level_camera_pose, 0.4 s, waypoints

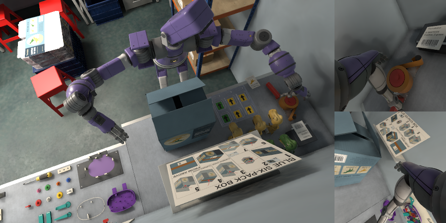R -323 857 221, 4 98 -17, 85 -12 -52, 96, tips 15 -36 106, 21 130 107, 4 130 108, -13 131 104. L 725 1172 498, -1 100 7, -98 -2 17, 96, tips 15 26 115, 21 -118 117, 4 -118 118, -13 -119 114. Base. Camera 2097, -7 94 34, 100 8 0
R419714305504598483585488448096t500500500i500500500m500500500r500500500 L681793375499600507402498517096t500500500i500500500m500500500r500500500 B500500500

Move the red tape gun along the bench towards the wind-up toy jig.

Rt500500501i500499501m499499501r499500500 L686798376500600500401500510096t500499500i500501500m500499500
